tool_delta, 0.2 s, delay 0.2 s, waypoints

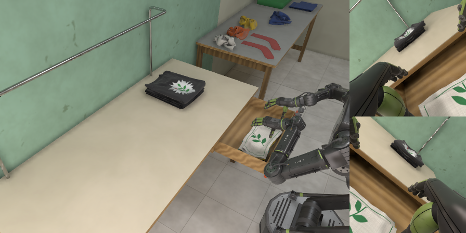R 651 1102 1410, -30 94 16, -83 -34 44, 96, tips 15 -12 123, 21 106 124, 4 106 125, -13 107 121, -28 101 104. L 541 1103 1248, -27 94 21, 74 34 -58, 96, tips 15 12 123, 21 -104 125, 4 -107 125, -13 -107 121, -28 -104 102. Base. Camera 1968, 2 63 77, 100 -3 0

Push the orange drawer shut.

R501500501498500500500t500500500i500500500m500500500r500500501l499503498 L500495502t500500500i500498500m500500500r500501500l500500500 B497500500
